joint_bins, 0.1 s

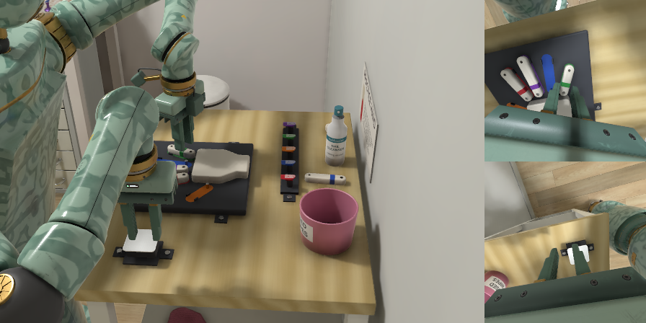R joints 105 51 -66 131 -129 136 121, 423 -198 103, 1 1 -100, -100 0 -1, 27. L joints 131 39 -106 129 130 -94 89, 430 139 53, 1 1 -100, 43 90 1, 22. Torso joints 147. Base. Camera 638 -901 725, -7 82 -57, 100 7 -2

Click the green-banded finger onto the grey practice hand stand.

128 128 128 128 128 128 128 63 128 128 128 127 129 128 127 50 128 128 128 128
